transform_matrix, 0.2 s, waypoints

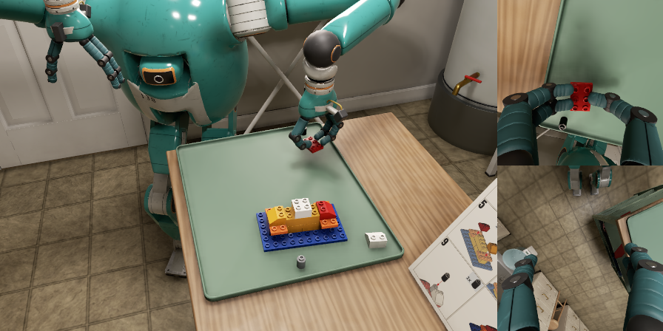R 363 -80 210, 0 0 -100, 0 100 0, 126, tips 0 -75 146, 12 74 147, -12 74 147. L 318 412 38, 0 0 -100, 63 -78 0, 18, tips 0 19 130, 12 -16 131, -12 -16 131. Base. Camera 1135 403 658, -75 -14 -64, -15 99 -3
right matrix: -1.000 0.001 0.000 0.363 0.001 1.000 0.001 -0.080 0.000 0.001 -1.000 0.210; gripper: 0.126; thumb: 0.000 -0.075 0.146; index: 0.012 0.074 0.147; middle: -0.012 0.074 0.147
left matrix: 0.775 0.631 0.001 0.318 0.631 -0.775 0.002 0.412 0.002 -0.001 -1.000 0.038; gripper: 0.018; thumb: 0.000 0.019 0.130; index: 0.012 -0.016 0.131; middle: -0.012 -0.016 0.131
base: 0.000 0.000 0.000

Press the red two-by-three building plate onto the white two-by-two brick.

left matrix: 0.537 0.844 0.001 0.374 0.843 -0.537 0.003 0.407 0.003 -0.001 -1.000 0.065; gripper: 0.004; thumb: 0.000 0.010 0.125; index: 0.012 -0.010 0.128; middle: -0.012 -0.010 0.128
